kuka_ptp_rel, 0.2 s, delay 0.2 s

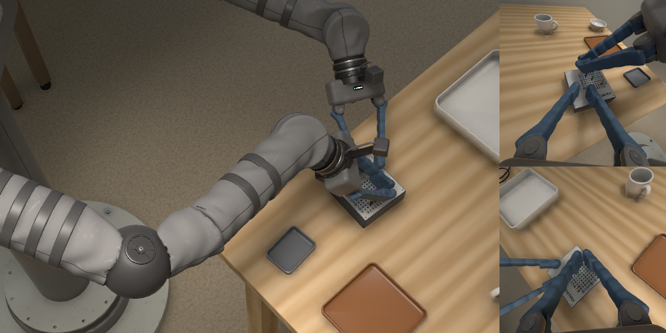R joints 72 22 -90 74 -157 64 44, 753 -91 68, 64 7 -76, 11 -99 0, 2. L joints 58 8 -52 37 -96 64 -93, 730 -29 53, 24 -81 -54, -96 -28 0, 14. Camera 564 -750 1315, -4 49 -87, 100 4 -2

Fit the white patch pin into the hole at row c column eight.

R: PTP_REL {A1 0.05, A2 0.15, A3 -0.04, A4 0.36, A5 -0.11, A6 0.19, A7 0.12}
R: GRIP(10.0)
L: PTP_REL {A1 -0.01, A2 0.02, A3 -0.01, A4 0.05, A5 -0.01, A6 -0.01, A7 0.04}
L: GRIP(13.9)
